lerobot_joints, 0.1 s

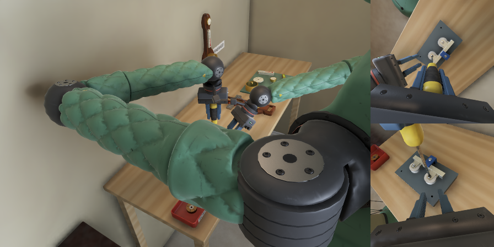R joints 51 57 -80 118 -106 39 -20, 637 -135 71, 19 64 -74, 96 -28 0, 30. L joints 88 23 -102 109 -96 79 -135, 655 -72 191, 0 0 -100, 67 74 0, 29. Torso joints 824. Camera -56 457 848, 69 -38 -61, -55 -83 -10
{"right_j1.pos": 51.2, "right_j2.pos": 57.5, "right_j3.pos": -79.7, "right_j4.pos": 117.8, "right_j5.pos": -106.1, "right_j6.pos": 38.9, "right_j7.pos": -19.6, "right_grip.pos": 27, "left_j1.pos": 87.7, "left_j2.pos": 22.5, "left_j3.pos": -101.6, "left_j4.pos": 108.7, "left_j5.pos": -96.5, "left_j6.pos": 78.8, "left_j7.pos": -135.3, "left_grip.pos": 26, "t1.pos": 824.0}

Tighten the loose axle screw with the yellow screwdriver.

{"right_j1.pos": 51.3, "right_j2.pos": 57.5, "right_j3.pos": -79.6, "right_j4.pos": 117.9, "right_j5.pos": -106.0, "right_j6.pos": 38.9, "right_j7.pos": -19.5, "right_grip.pos": 27, "left_j1.pos": 88.7, "left_j2.pos": 22.3, "left_j3.pos": -102.8, "left_j4.pos": 108.7, "left_j5.pos": -96.0, "left_j6.pos": 78.1, "left_j7.pos": -154.1, "left_grip.pos": 0, "t1.pos": 823.3}
